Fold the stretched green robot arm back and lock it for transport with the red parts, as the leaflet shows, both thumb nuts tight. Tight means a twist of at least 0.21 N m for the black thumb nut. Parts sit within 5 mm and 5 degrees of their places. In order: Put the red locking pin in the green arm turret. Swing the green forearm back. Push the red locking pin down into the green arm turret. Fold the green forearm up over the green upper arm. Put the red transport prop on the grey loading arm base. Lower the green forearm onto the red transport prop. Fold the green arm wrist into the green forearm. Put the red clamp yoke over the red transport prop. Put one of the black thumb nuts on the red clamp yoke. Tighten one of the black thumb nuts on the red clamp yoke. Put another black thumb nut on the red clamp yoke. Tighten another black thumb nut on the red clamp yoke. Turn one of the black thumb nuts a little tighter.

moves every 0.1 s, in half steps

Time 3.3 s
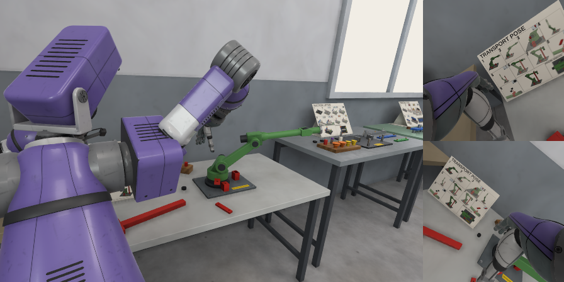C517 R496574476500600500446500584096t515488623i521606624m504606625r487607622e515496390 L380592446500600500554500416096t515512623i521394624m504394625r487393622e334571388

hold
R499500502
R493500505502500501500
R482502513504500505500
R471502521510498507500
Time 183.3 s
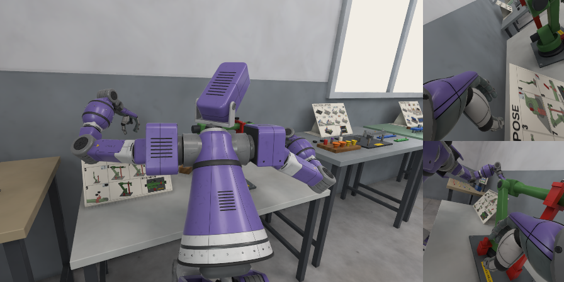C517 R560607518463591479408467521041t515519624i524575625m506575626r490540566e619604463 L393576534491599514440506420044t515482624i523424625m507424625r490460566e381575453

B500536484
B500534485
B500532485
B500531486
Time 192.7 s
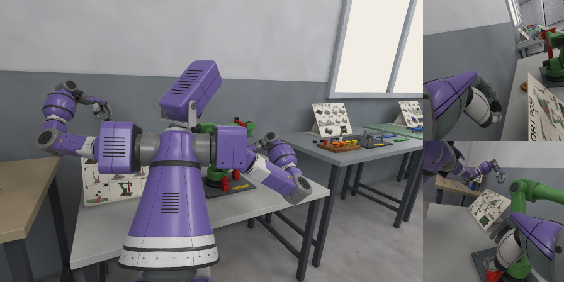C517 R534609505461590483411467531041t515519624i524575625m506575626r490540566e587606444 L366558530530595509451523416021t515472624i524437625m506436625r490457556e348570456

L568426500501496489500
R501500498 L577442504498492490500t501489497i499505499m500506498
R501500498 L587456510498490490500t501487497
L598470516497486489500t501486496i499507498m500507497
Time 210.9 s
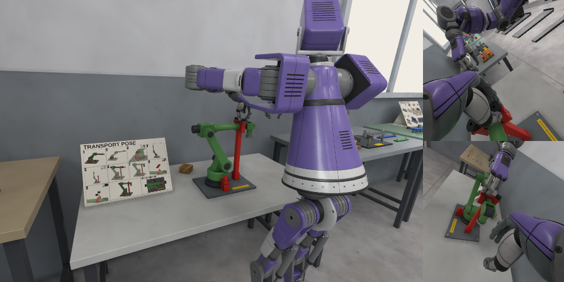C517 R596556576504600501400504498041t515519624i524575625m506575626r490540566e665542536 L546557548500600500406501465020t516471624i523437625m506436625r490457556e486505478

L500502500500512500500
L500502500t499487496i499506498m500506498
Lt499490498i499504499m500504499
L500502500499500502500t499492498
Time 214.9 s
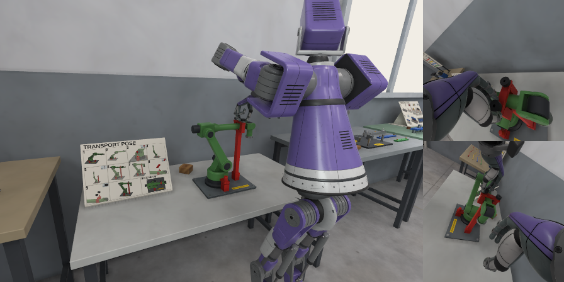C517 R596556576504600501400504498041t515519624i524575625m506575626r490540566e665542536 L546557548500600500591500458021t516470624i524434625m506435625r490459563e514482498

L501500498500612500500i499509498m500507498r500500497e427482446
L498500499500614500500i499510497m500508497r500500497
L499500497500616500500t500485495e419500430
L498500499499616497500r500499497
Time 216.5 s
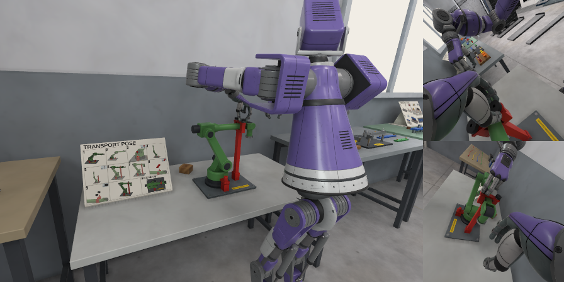C517 R596556576504600501400504498041t515519624i524575625m506575626r490540566e665542536 L546557548501600500405501469020t515471624i524436625m506436625r490457556e486502479

hold
hold
hold
L500498500499498502500t501489498i499506499m500504499
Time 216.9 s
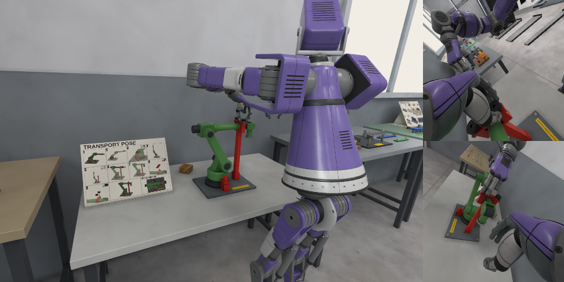C517 R596556576504600501400504498041t515519624i524575625m506575626r490540566e665542536 L546557548501600500405501470020t515471624i524436625m506436625r490457556e487502479

L500496500499494502500t500498500i500501500m500501500
L500496500500484500500t500501500i500499500m500499500
L500498500502472501500t500501500i500499500m500499500
L500500500500450500500t500501499i500498499m500498499e487466477
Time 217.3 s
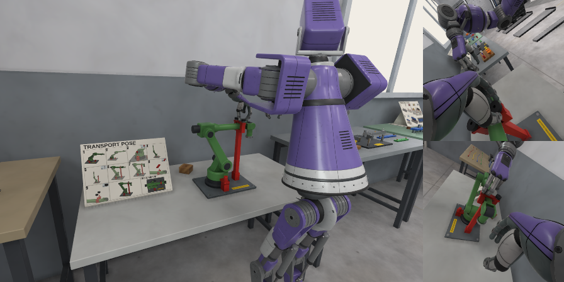C517 R596556576504600501400504498041t515519624i524575625m506575626r490540566e665542536 L546556548500600500410500456024t515473624i525434625m506434625r490457556e486500478

L500500500500432500500t500502500i500497500m500498500
L501500498500426500500t500503500i500496500m500497500e500428479
L501500498500428500500
L502500496500428500500m500498500r500501504e509454496
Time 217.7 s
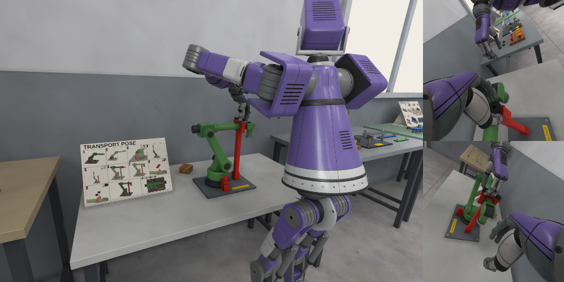C517 R596556576504600501400504498041t515519624i524575625m506575626r490540566e665542536 L546557548499600500443499418030t515475624i525430625m506431625r490457556e485487474

L501502498498426499500t500502500i499499500m500498500r500501505
L500500500500420500500r500501505
L501496503502416501500r500501505
L502498501503404499500r500501505
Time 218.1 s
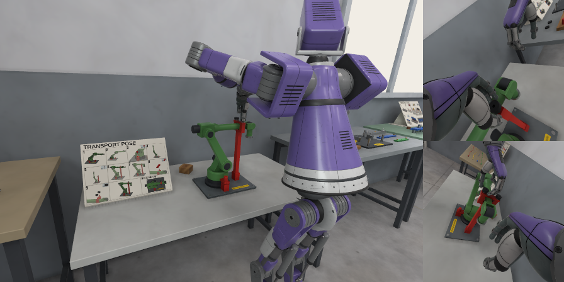C517 R596556576504600501400504498041t515519624i524575625m506575626r490540566e665542536 L546557547500600499489499401033t514477624i524430625m506429625r490459562e488485477

L501500503500392500500r500501504
L501500503500384500500e570494573
L502500501499384502500
L502500501499384502500e584504569
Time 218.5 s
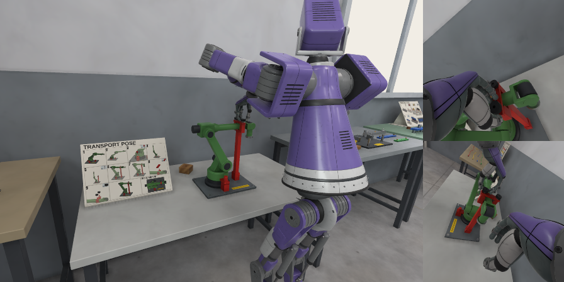C517 R596557576504600501400504498041t515519624i524575625m506575626r490540566e665542536 L546556548501600500571499429033t515477624i524430625m506429625r490460566e500484490

L503500499499384502500
L500500500499388502500
L501504498497394501500e565524543
L501502498497404501500e562506533
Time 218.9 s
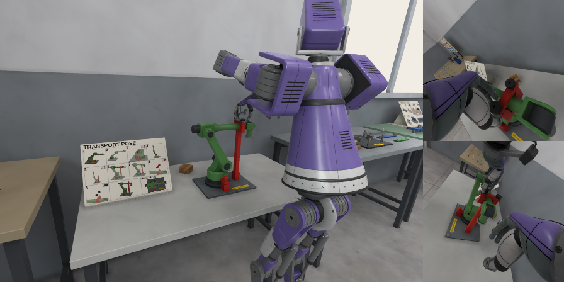C517 R596557576504600501400504498041t515519624i524575625m506575626r490540566e665542536 L546557548500600501600500491033t515477624i524430625m506429625r490460566e515488500

L503500499497418501500e556492523
L502498501500448500500
L500500500500478500500
hold
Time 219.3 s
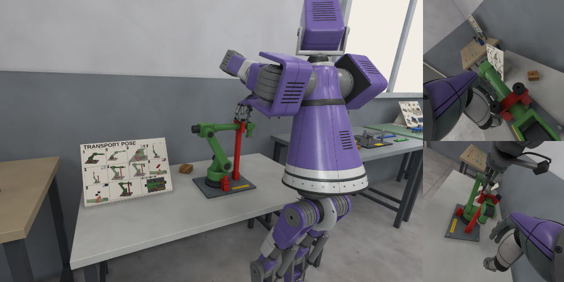C517 R596556576504600501400504498041t515519624i524575625m506575626r490540566e665542536 L546556548500600500595500531033t515477624i524430625m506429625r490460566e523488503

hold
L501500498500504500500t500498500i500502500m500502500
L502500501500506500500t500496500i500505500m500505500
L500500500500512500500t500496500
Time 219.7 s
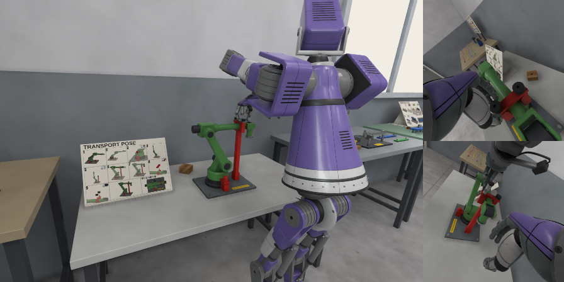C517 R596556576504600501400504498041t515519624i524575625m506575626r490540566e665542536 L546556548500600500596500528027t515475624i524433625m506432625r490460566e522488503

L500500500500522500500t500496500i500505500m500505500
L500500500500544500500t500496500i500505500m500505500
L500500500500564500500t501500500i500501500m501500500e474474482
L498500499500582500500t501493498i499503499m500501499r500500499
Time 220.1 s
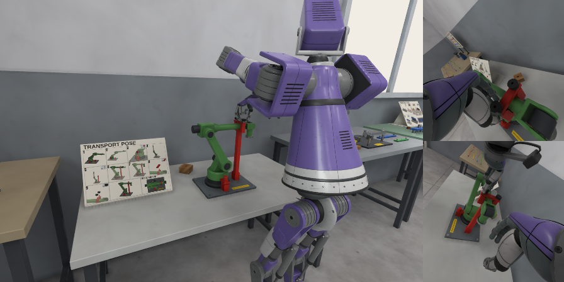C517 R596556576504600501400504498041t515519624i524575625m506575626r490540566e665542536 L546556548500600500600500493024t515473624i524434626m507435625r490460566e519485501

L498500499500596500500t501487497i499506498m500504498r500500497
L500500500500606500500t500484495i499508497m499507497e434476454
L501500498500612500500r500500497
L499500497498614499500t500485495i499510497m500508497r500500497e421488436
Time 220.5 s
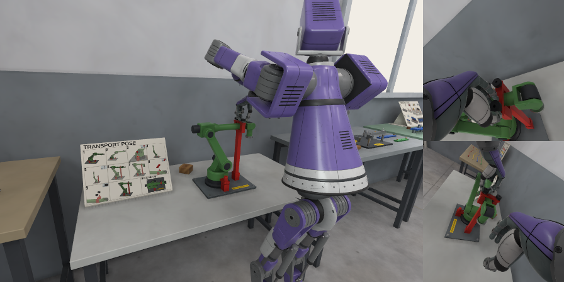C517 R596556576504600501400504498041t515519624i524575625m506575626r490540566e665542536 L546557548500600500567500426020t516470624i524435625m506436625r490460562e506480493

L499500497498616499500t500485496
L498500499501616498500r500500497e423508428
L498500499501612498500t499485496r500499497
L498500499501596498500e463498454
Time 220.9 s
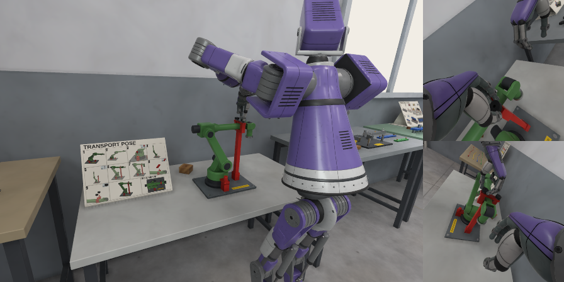C517 R596557576504600501400504498041t515519624i524575625m506575626r490540566e665542536 L546557548499600500492500400020t515471624i524436625m506436625r490459558e491481479

L500500500499578497500
L500500500499570497500i498509498r500499498
L499500502499566497500
L499500502500564500500e480546496
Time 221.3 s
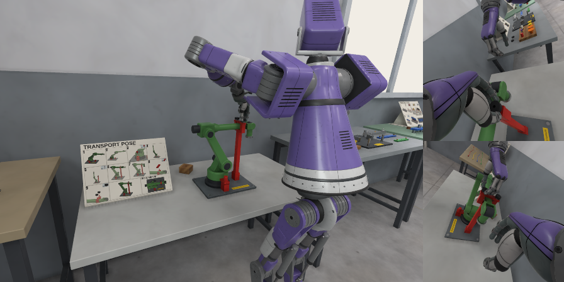C517 R596556576504600501400504498041t515519624i524575625m506575626r490540566e665542536 L546557548500600499446499416020t514471624i524436625m506436625r490458556e488481474

L499500502502564501500t502485495r500499499e475578500
L497500501500566500500e479594505
L497500501500578500500
L499500502500582500500
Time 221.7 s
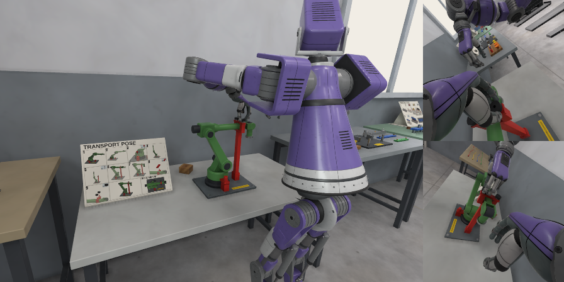C517 R596556576504600501400504498041t515519624i524575625m506575626r490540566e665542536 L545557548500600500411499454020t515471624i524436626m506437625r490457556e485497476

L502498501501558498500
L502498501501524498500
Lt499487497i499507498m500505499
hold
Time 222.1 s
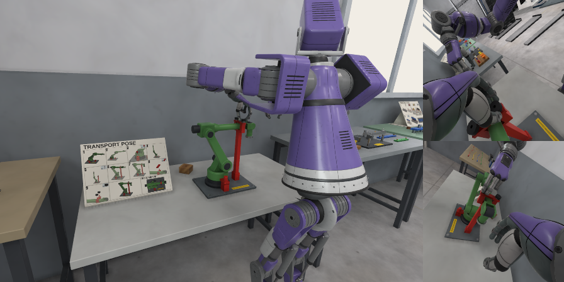C517 R596556576504600501400504498041t515519624i524575625m506575626r490540566e665542536 L546557548501600500405501470020t515471624i524436626m506436625r490457556e487502479

Lt499490497i499506498m500504498
L500500500499498502500t500496499i500502499m500502499
L500500500499494502500t501500500i500499500m500500499
L500500500500484500500t501501500i500498500m500499500
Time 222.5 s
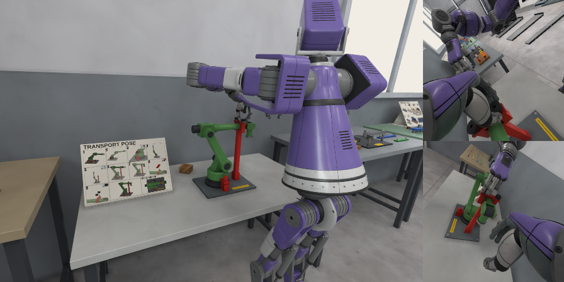C517 R596556576504600501400504498041t515519624i524575625m506575626r490540566e665542536 L546557548500600500406500467023t515473624i524435626m506435625r490457556e487502479

L500500500500472500500t501501500i500498500m500498500
L499500497500450500500t501502500i500498500m500498500e486466475
L501500498502432501500t501504500i500496500m500496500
L501498498502424501500e500426479
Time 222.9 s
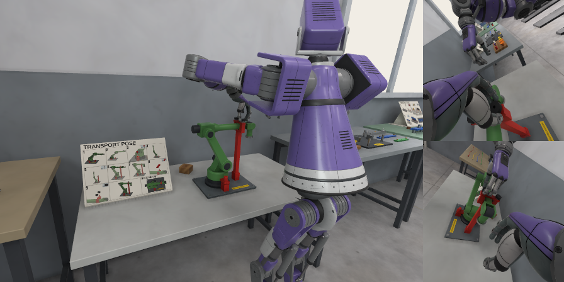C517 R596556576504600501400504498041t515519624i524575625m506575626r490540566e665542536 L546557548499600500425499434029t516476624i524431625m507432625r490457556e484495475

L501500498500428500500t500501500i500497500r500501502
L501500498498430499500t499500500m500498500r500501505e508458497
L501500498499426497500r500501506
L500500500501420498500r500501505
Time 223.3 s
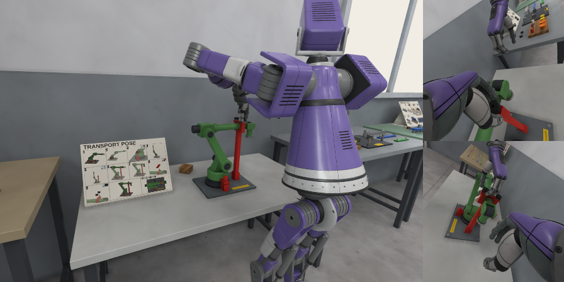C517 R596557576504600501400504498041t515519624i524575625m506575626r490540566e665542536 L546557547500600499468499405032t515477624i524429626m507430625r490458561e486486474

L501498503502418501500r500501505
L503500504502404501500r500501504
L503500504500392500500e553496562
L501500503500384500500
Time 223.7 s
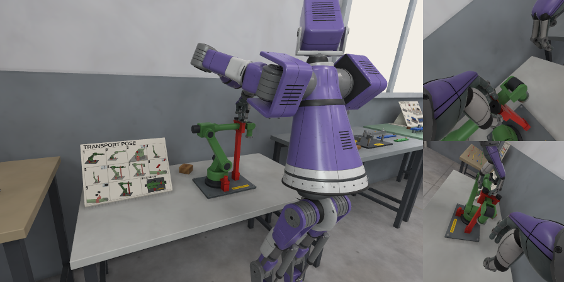C517 R596556576504600501400504498041t515519624i524575625m506575626r490540566e665542536 L546557548501600500536500407033t515477624i524429626m507429625r490460565e493485482

L500500500499384502500r500500501e579496573
L501502498499382502500t500501500
L502498501499384502500
L502500501497386501500e576520554
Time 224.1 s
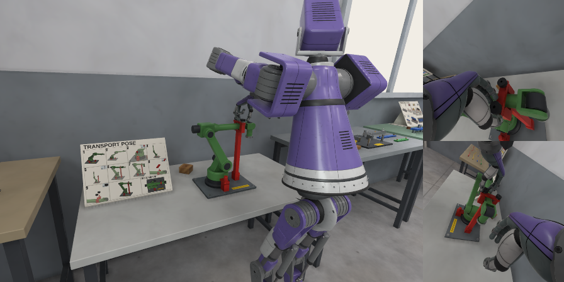C517 R596556576504600501400504498041t515519624i524575625m506575626r490540566e665542536 L546556548501600501593500464033t515477624i524429626m507429625r490460566e508486496

L503502499497396501500
L501502498497406501500e563508531
L501502498497418501500e556494523
L500498500500448500500
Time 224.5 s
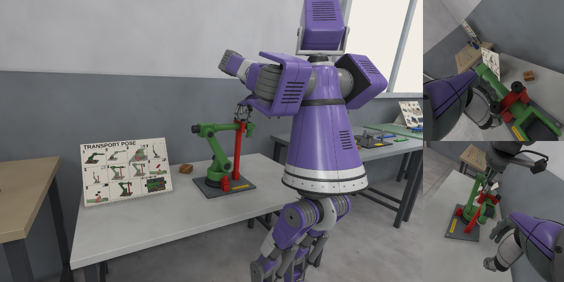C517 R596556576504600501400504498041t515519624i524575625m506575626r490540566e665542536 L546557548500600500596500527033t515478624i524429626m507429625r490460566e521488503

L503502499500480500500
hold
hold
L500500500500502500500t500498500i500503500m500502500
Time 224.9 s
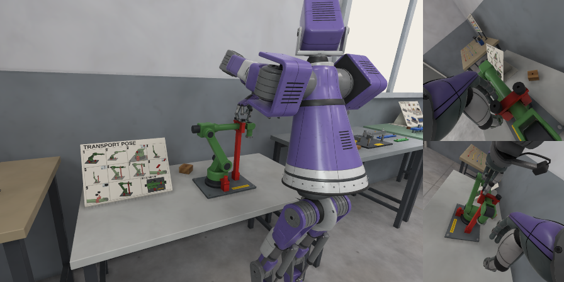C517 R596556576504600501400504498041t515519624i524575625m506575626r490540566e665542536 L546557548500600500595500531033t515478624i524429626m507429625r490460566e522488503

L500500500500506500500t500495500i500506500m500505500
L500500500500514500500
L500500500500524500500t500496500i500506500m500505500
L500500500500542500500t500496500m500505500
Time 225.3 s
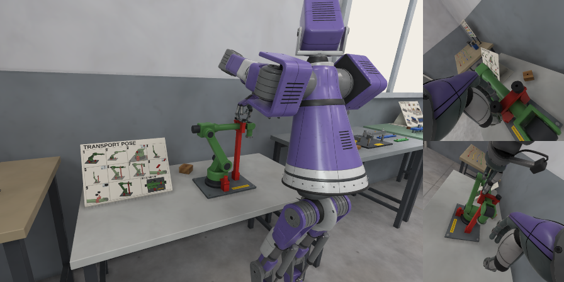C517 R596556576504600501400504498041t515519624i524575625m506575626r490540566e665542536 L546557548500600500598500518023t515473624i524435626m506435625r490460566e521487503

L498500499500562500500t500498500i500502500m500501500e474476482
L498500499500584500500t500492498i499504499m500502499r500500498
L498500499500596500500t501486496i499507498m500504498r500500497
L498502499500604500500t501483495i498508497m499506497e436478455
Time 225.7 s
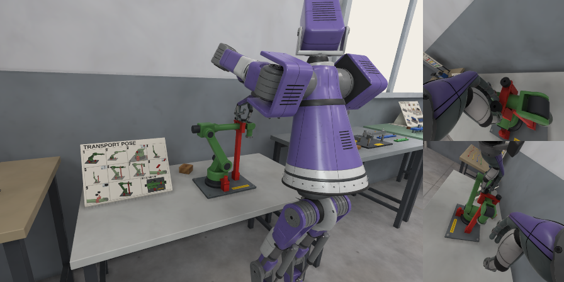C517 R596557576504600501400504498041t515519624i524575625m506575626r490540566e665542536 L546557548500600500591500459021t516471624i524436626m506436625r490460564e513482498

L501500498500612500500i499509497r500500497
L501500498498616499500t500483495i498511497m500508497r500500497e421488436
L498500499498614499500
L498500499501614498500r500500497e425506429
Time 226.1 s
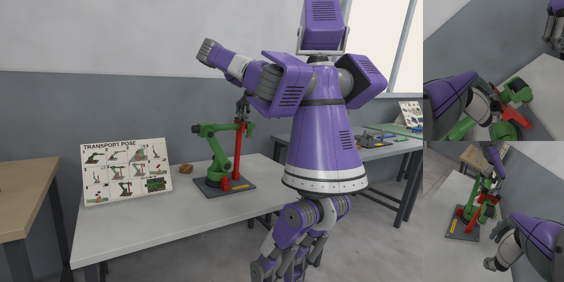C517 R596557576504600501400504498041t515519624i524575625m506575626r490540566e665542535 L546557548499600499532500405020t515471624i524436626m506436625r490460561e498480486

L498500499501614498500
L499500497501598498500e461494450
L498500499499578497500r500499498
L499500502498568499500
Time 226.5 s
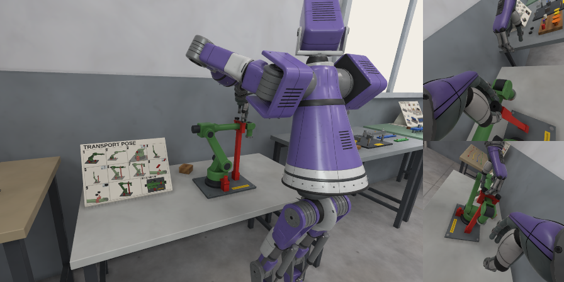C517 R596556576504600501400504498041t515519624i524575625m506575626r490540566e665542536 L546557547499600500472500404020t515471624i524436626m507436625r490459558e489480476

L499500502500566500500
L499500502501564498500i499510497r500499498e479548493
L498500504501564498500e472582497
L496500503500566500500e481594506
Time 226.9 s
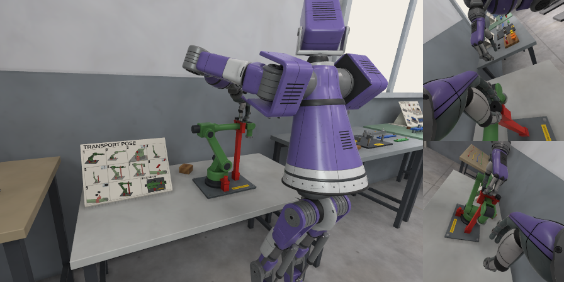C517 R596556576504600501400504498041t515519624i524575625m506575626r490540566e665542536 L546557548500600500428500430020t515471624i524437626m507436625r490458556e485488474

L497500501500578500500
L500500500500584500500
L502500501501558498500
hold
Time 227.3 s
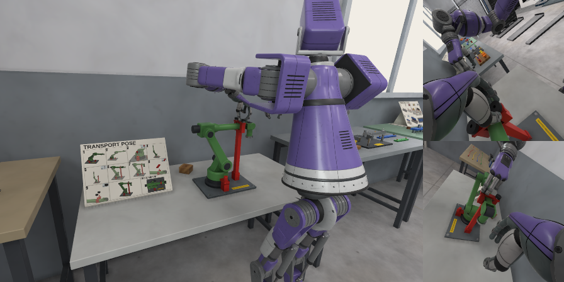C517 R596557576504600501400504498041t515519624i524575625m506575626r490540566e665542536 L546557548501600500405501469020t515471624i524437626m507436625r490458556e487502479

L501500498
hold
hold
hold
L500500500500498500500t502489497i499506498m500505498r500499500
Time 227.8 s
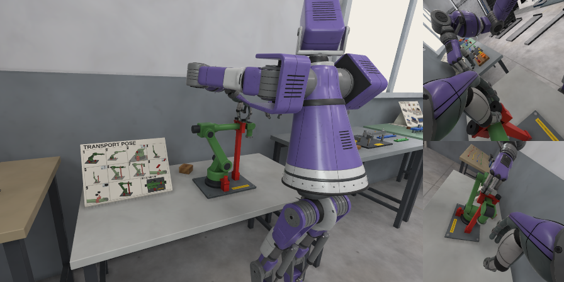C517 R596556576504600501400504498041t515519624i524575625m506575626r490540566e665542536 L546557548500600500405500469020t515471624i524437626m507436625r490458556e487502479

L500500500500494500500t500497500i500502500m500501500r500499500
L500500500500486500500t500501500i500499500m500499500r500501500
L500500500500474500500t500501500i500498500m500499500r500501500
L500500500499452502500t500501500i500498500m500498500e487466477
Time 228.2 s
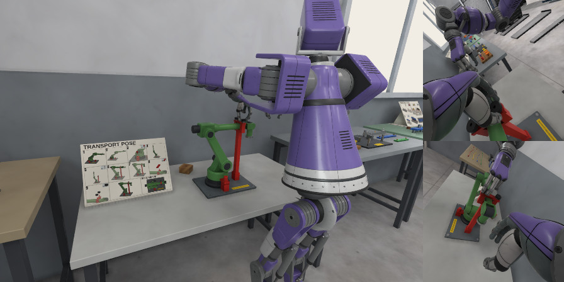C517 R596556576504600501400504498041t515519624i524575625m506575626r490540566e665542536 L546557548500600500407500463023t514473624i525436626m507435625r490458556e486501478

L498500499499430502500t501502500i500497500m500498500
L500498500500424500500t501505500i500493500m500495500r500501503e500424479
L501500498501428498500i499495500r500501505
L501500498500430500500t500502500r500501505e508456497
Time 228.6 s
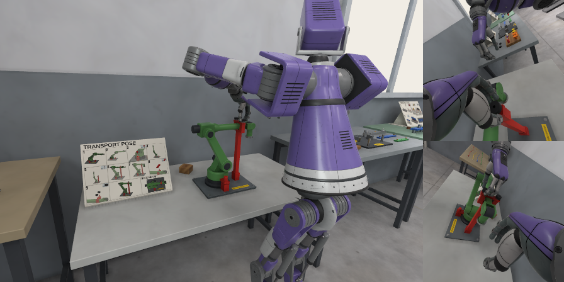C517 R596556576504600501400504498041t515519624i524575625m506575626r490540566e665542536 L545557548499600500439499421033t515477624i525429626m507430625r490459558e486487474

L501500498500428500500r500501506
L502498501500422500500r500501505
L501496503503416499500i500500499r500500504
L502500501502406501500
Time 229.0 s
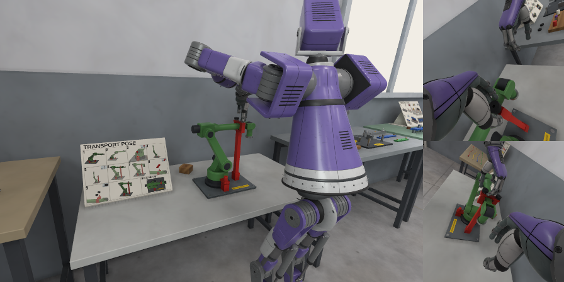C517 R596556576504600501400504498041t515519624i524575625m506575626r490540566e665542536 L546557547500600499490499401033t515478624i524429626m507429625r490460565e488485477

L501500503500394500500r500500501
L503500504500386500500e569496570
L502500501500384500500
L502500501499386502500e584504569
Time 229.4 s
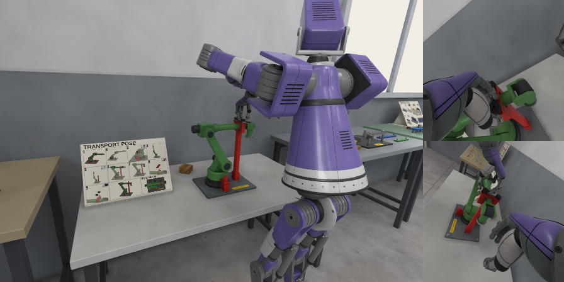C517 R596556576504600501400504498041t515519624i524575625m506575626r490540566e665542536 L546556548501600501562500422033t515478624i524429625m507429625r490460566e500485489

L500504500497382501500
L500502500497388501500
L503500499497394501500e567522544
L502502496497404501500e568498534
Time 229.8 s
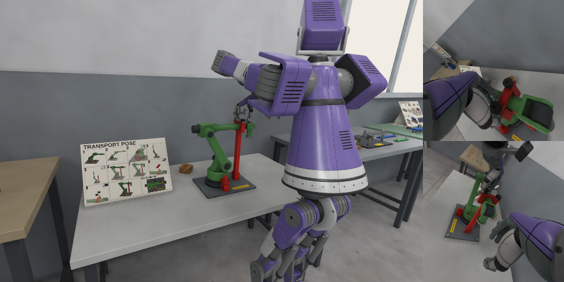C517 R596556576504600501400504498041t515519624i524575625m506575626r490540566e665542536 L546557548501600501598499481033t515478624i524429625m507429625r490460566e515489500

L503500499499416502500e562484524
L502496501500448500500
hold
hold
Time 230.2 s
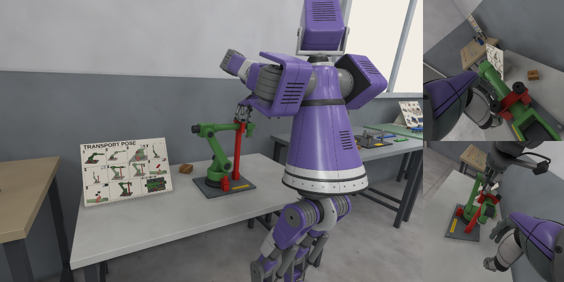C517 R596557576504600501400504498041t515519624i524575625m506575626r490540566e665542536 L546557548500600500595500531033t515478624i524429625m507429625r490460566e523487503

hold
L500500500499502502500t500497500i500501500m500502500
L500502500500506500500t500494500i500507500m500505500
L500502500500514500500i500509500e497490496
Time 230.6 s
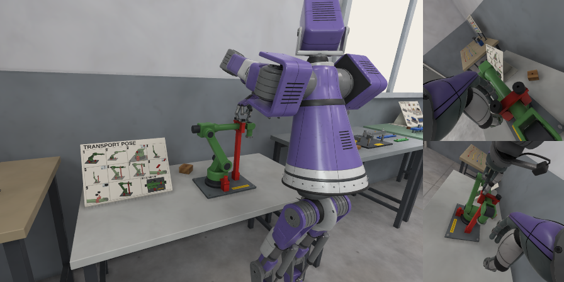C517 R596556576504600501400504498041t515519624i524575625m506575626r490540566e665542536 L546557548500600500596500529029t515475624i524431625m507431625r490460566e523487503

L500500500500522500500t500495500i500504500m500505500
L500498500500542500500t500499500i500499500m500502500
L500500500500564500500t501494498i499501499m499502499
L498500499500584500500t501489497i499505499m499503498r500500497e459472471
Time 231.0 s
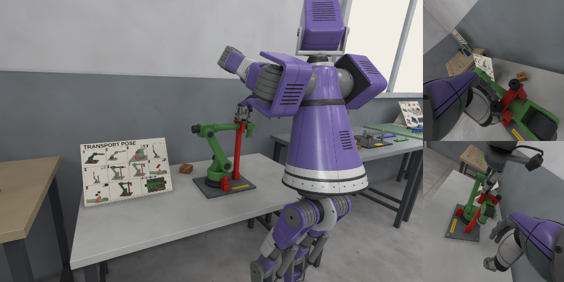C517 R596556576504600501400504498041t515519624i524575625m506575626r490540566e665542536 L546557548500600500600500500023t515472625i524433625m507435625r490460566e519484501

L499500497500596500500t501486496i499508498m500505498
L499500497500606500500t500486496i499509498m500505498r500500497
L500500500501610498500t500485495i499510497m500506498r500500497e427480446
L500500500501616498500t499486496
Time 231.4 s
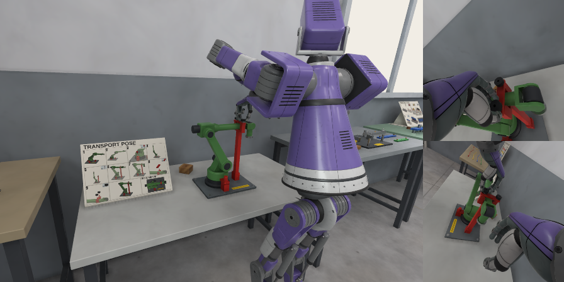C517 R596557576504600501400504498041t515519624i524575625m506575626r490540566e665542536 L546557548500600500574500433020t516470624i524434625m506436624r490460562e507479492

L498500499500616500500r500500497
L498500499498616499500r500499497e424508430
L498500499499610497500
L500500500501594498500e463494454
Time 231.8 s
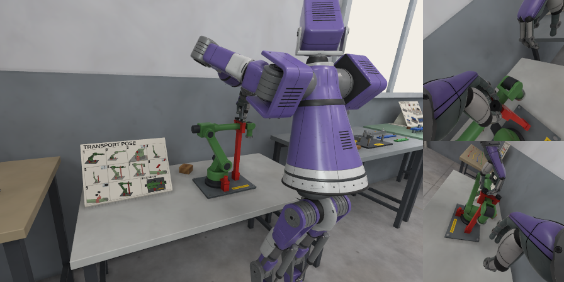C517 R596557576504600501400504498041t515519624i524575625m506575626r490540566e665542536 L546557548499600499501499400020t515470624i524435625m506436624r490459558e492480479

L500500500501576498500r500499498
L500500500498568499500
L500500500498564499500
L499498502501562498500r500499499e475552491
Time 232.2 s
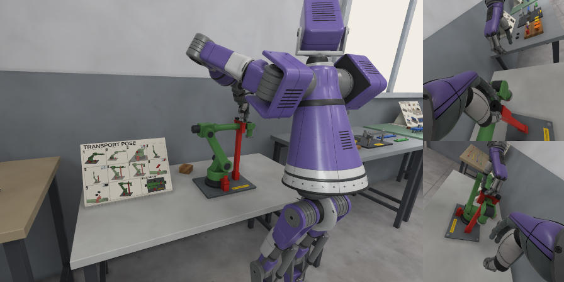C517 R596556576504600501400504498041t515519624i524575625m506575626r490540566e665542536 L546557548499600499452499412020t514470624i524435625m506436625r490458557e489479475

L499498502501564498500e467588494
L499500502500564500500t501487496i498507498m500504498e474600502
L500500500500572500500t501486496i498508498m500505498
L498498499500582500500t501485496
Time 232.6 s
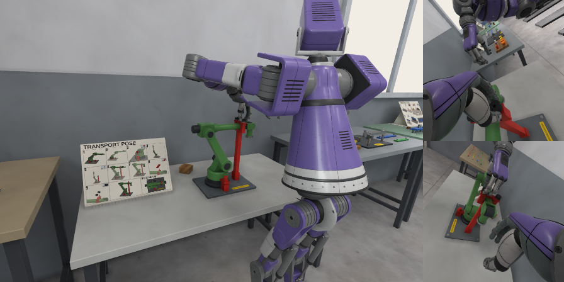C517 R596557576504600501400504498041t515519624i524575625m506575626r490540566e665543536 L546557548500600499418499443020t514471624i524435625m506436624r490457556e485497476

L500498500501566498500
L502500501501532498500
Lt501488496
Lt500491497i499507498m500503499
